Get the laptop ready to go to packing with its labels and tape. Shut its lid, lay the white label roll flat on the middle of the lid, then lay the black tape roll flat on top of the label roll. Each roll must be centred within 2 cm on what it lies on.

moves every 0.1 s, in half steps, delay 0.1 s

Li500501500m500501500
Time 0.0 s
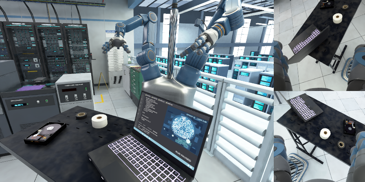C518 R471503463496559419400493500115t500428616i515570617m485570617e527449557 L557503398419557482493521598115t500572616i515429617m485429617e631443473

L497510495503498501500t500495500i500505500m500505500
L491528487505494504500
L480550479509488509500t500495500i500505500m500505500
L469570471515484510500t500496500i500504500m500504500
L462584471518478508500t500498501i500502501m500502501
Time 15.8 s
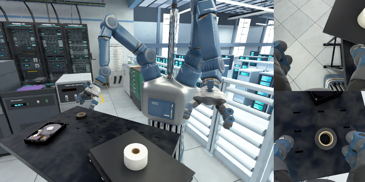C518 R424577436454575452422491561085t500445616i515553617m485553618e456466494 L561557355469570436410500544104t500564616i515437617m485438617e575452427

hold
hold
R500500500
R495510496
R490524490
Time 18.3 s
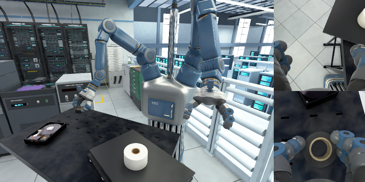C518 R419579431453575453422491562048t500464615i515528616m484541618e455469489 L561557354469570436410500544104t500564616i515437617m485438617e575452427

R506486494t500501500i500505501m502492499
Rt500501500i500504501m502493499
Rm501493499
R500498500t500503499i500501500m501492498
R504496498t500505499i500499500m500491499
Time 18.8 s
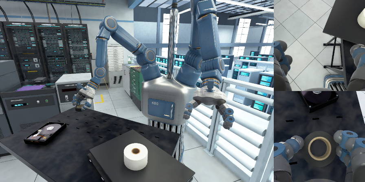C518 R420578430453575453422491562052t500462616i515533617m485540618e456468489 L561557354469571436410500544104t500564616i515437617m485438617e575452427

R512490489500498500500
R524484476500496500500t500506499m501491499
R539474459500494500500
R553466442500492500500t500505499m501492499
R564464432500490500500t500504499
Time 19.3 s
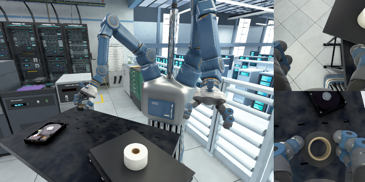C518 R428572421456575451420491559051t500463616i515532617m485540618e462464484 L561557355469570436410500544104t500564616i515437617m485438617e575452427

R567466430500488500500i500501500m501493499
R568472428500488500500t500503500
R568478428500488500500
R571482426500488500500t500502500i500501500
R570486424500490500500t500503499
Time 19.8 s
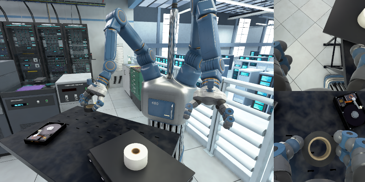C518 R447565401462575446413491549052t500462616i515533617m485540618e474460473 L561557355469570436410500544104t500564616i515437617m485438617e575452427

R570494424500488500500m502494499
R571496426500488500500
R571498426500488500500t500504499m501493498e556510448
R570498424500488500500t500505499i500499500m501492498e561512449
R571498426500488500500t500506499i500498499m501491498e562516451
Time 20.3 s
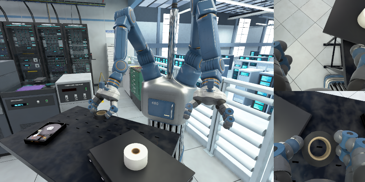C518 R466564379468575443408491539052t500462616i515533617m485540618e489463458 L561557354469570436410500544104t500564616i515437617m485438617e575452427

R571498426498488501500e566518454
R571498426498488501500e576522455
R568500428500488500500e592528455
R560502438502490499500
R551500448500492500500e637544463
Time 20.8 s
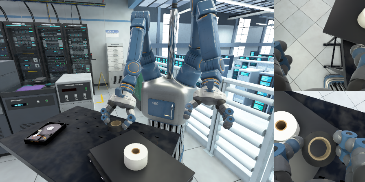C518 R484565359475576440405491529050t500462616i515531616m485540618e514470445 L561557354469571436410500544104t500564616i515437617m485438617e575452427

R549494447497492499500e625554472
R552498445498492501500t500505499m501492498
R555510441498492501500
R544528451500494500500
R528542467500494500500m501491498
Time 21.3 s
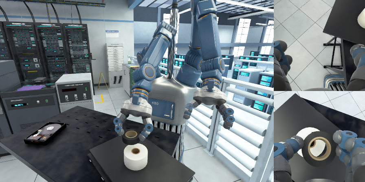C518 R499568344479575438403491522051t500462616i515531616m485540617e538487438 L561557354469570436410500544104t500564616i515437617m485438617e575452427

R514538484
R503526496m500493499
R499514503t500502500m500497500
R499506503t500499500m500501500
Ri500502500m500501500
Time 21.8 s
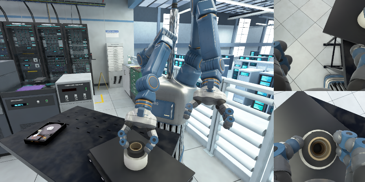C518 R500574342480575437402491520051t500462616i515531616m485541618e537491436 L561557355469570436410500544104t500564616i515437617m485438617e575452427

Rt500498500i500503500m500502500
Rt500497500i500504500m500502500
Rt500494500i500507501m500505500
Rt500489500i500514501m500510500
Rt500490500i500514501
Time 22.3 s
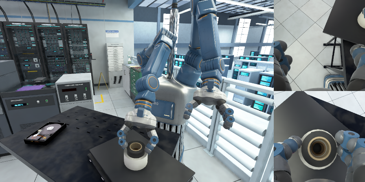C518 R500574342480575437402491520062t500456616i515538617m485545618e537491436 L561557354469570436410500544104t500564616i515437617m485438617e575452427

Rm500505500
Ri500507500
R502492504t500496500i500506500m499502500
R503478510t500491500i500510500m499507500
R505456518t500489500i500512500m500510500
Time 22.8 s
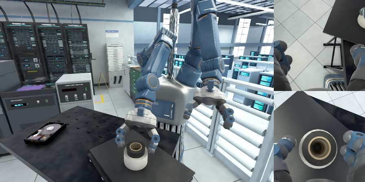C518 R500572343480575437402491520081t500447616i515551617m485551618e537489437 L561558354469571436410500544104t500564616i515437617m485438617e575452427

R510434527
R513422536
R514416543e536442546
R515418544e540446549
R515424544e533450548
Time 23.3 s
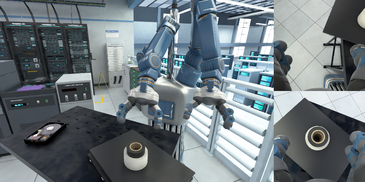C518 R504552353480575437402491520099t500439616i515560617m485560618e544473448 L561557354469571436410500544104t500564616i515437617m485438617e575452427

R511434537e525460543
R507454526e519476531
R504472516e514486518
Re508496507
hold
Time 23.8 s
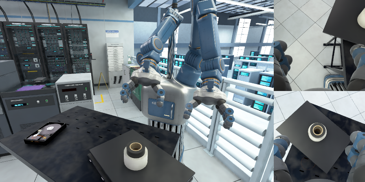C518 R506541359480575437402491520099t500438616i515560617m485560618e548466455 L561557355469570436410500544104t500564616i515437617m485438617e575452427

R500500500
hold
hold
hold
hold
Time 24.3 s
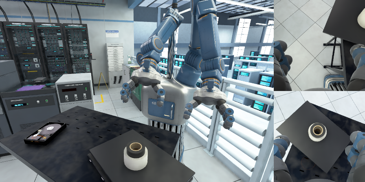C518 R506541359480575437402491520099t500438616i515560617m485560618e548466455 L561557355469570436410500544104t500564616i515437617m485438617e575452427

hold
hold
hold
hold
hold
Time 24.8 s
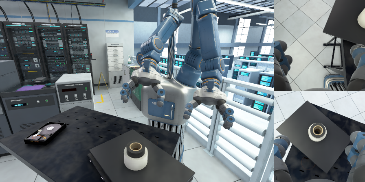C518 R506541359480575437402491520099t500438616i515560617m485560618e548466455 L561557354469570436410500544104t500564616i515437617m485438617e575452427

done
